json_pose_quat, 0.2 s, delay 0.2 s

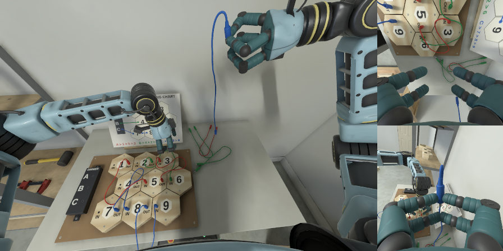R 437 -109 579, 29 91 -30, 94 -20 29, 5, tips 19 -10 108, 19 11 108, -19 5 107, -19 -5 107. L 420 38 253, 0 -22 -98, 100 0 0, 40, tips 19 28 112, 19 -28 112, -19 -28 112, -19 28 112. Base. Head -5 48. Camera 133 -8 671, 67 -6 -74, -9 -100 0
{"right": {"position": [0.437, -0.109, 0.579], "rotation": [0.272, -0.569, -0.570, -0.526], "gripper": 0.005, "thumb": [0.019, -0.010, 0.108], "index": [0.019, 0.011, 0.108], "middle": [-0.019, 0.005, 0.107], "ring": [-0.019, -0.005, 0.107]}, "left": {"position": [0.420, 0.038, 0.253], "rotation": [0.078, 0.703, 0.702, -0.077], "gripper": 0.040, "thumb": [0.019, 0.028, 0.112], "index": [0.019, -0.028, 0.112], "middle": [-0.019, -0.028, 0.112], "ring": [-0.019, 0.028, 0.112]}, "base": [0.000, 0.000, 0.000], "head": [-0.087, 0.837]}

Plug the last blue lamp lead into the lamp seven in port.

{"right": {"gripper": 0.000, "thumb": [0.019, -0.002, 0.103], "index": [0.019, -0.001, 0.098], "middle": [-0.019, -0.005, 0.099], "ring": [-0.019, 0.004, 0.100]}, "left": {"thumb": [0.019, 0.029, 0.112]}}
